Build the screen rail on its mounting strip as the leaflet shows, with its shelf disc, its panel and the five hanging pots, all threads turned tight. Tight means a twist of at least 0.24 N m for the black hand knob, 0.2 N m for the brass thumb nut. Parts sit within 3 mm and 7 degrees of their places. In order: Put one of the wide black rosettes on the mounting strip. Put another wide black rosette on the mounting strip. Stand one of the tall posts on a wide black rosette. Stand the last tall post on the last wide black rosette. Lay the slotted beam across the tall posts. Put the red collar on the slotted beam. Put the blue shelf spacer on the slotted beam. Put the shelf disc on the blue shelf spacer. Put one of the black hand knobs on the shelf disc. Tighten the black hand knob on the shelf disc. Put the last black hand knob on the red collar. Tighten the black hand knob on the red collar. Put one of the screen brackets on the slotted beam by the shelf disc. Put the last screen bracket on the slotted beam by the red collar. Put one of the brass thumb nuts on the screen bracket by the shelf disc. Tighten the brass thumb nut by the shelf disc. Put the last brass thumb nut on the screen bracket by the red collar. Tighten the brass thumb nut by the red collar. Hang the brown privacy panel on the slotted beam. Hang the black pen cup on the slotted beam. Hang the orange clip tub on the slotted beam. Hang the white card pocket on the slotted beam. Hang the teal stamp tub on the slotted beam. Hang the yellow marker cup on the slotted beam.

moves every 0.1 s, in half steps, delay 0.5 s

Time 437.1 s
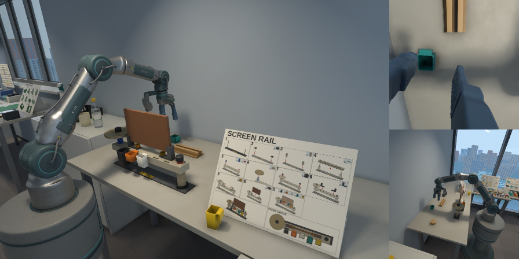C520 R449615594501600500419501442055e393526520

hold
R499498499500500500500
hold
R500498497
hold
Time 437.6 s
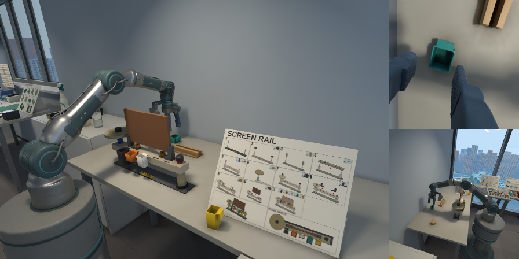C520 R453630606500600500430500429055e398540530

hold
hold
R500496494
hold
hold
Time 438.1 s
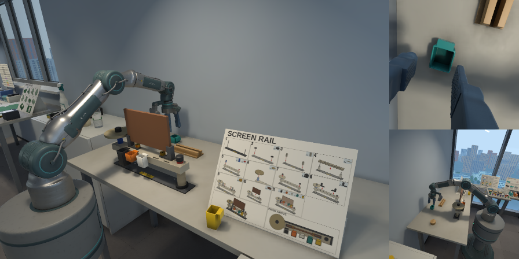C520 R453630606500600500430500429055e398540531

hold
R500512497
R499528496
R499550496
R497558497
R500556500
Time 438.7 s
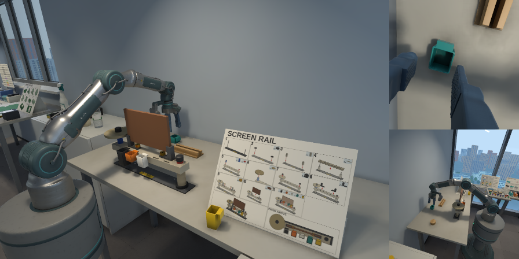C520 R453630605500600500430500429055e398540530

R503542500
R503524500
R503510500
hold
hold
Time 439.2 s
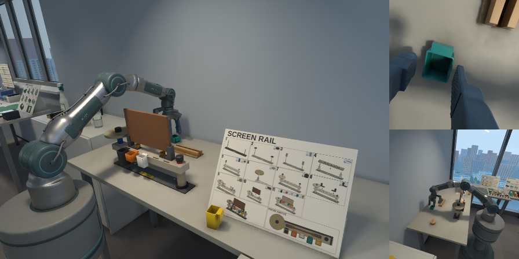C520 R453642605500600500430500429055e400544532

hold
R500496497500500500484
hold
hold
hold
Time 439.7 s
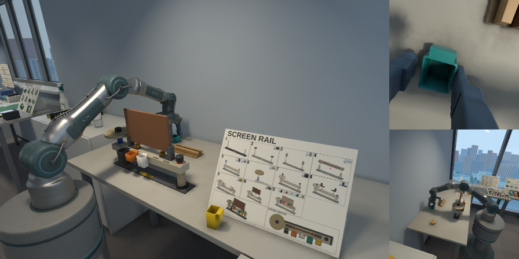C520 R453646606500600500430500429055e401546533

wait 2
R499490499
R499482496500496500500
R504466490501480499500
R509458480500458500500
R517452471500432500500
R521460465500414500500
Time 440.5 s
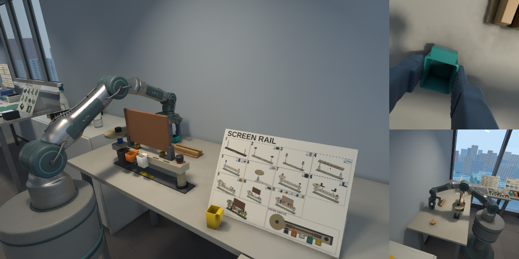C520 R453646606500600500430500429043e401547534

R523480463500412500500
R518504466500424500500
R511528480500450500500
R506540490500474500500
R500540494
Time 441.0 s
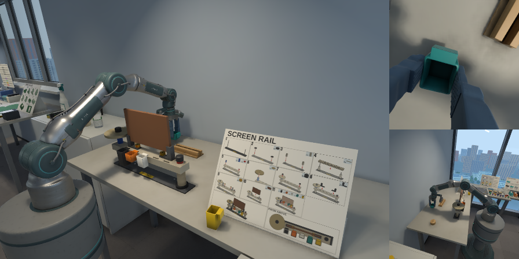C520 R455639603500600500453500412043e401542531

R500530496
R500516496
R500506498500500498512
R498500498
R498500498
